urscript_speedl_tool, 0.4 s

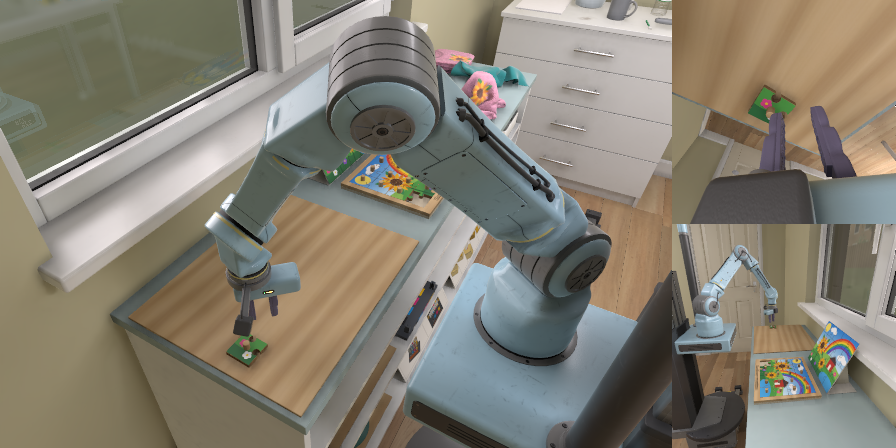R -136 625 528, -1 100 4, 97 0 25, 25. Base. Camera 1504, 0 63 77, 100 0 0

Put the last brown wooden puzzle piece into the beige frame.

speedl(in_tool([-0.052, -0.066, 0.042, 0.00, -0.07, -0.02]), a=5)
rq_move(166)
set_base([0.000, 0.000, 0.000])
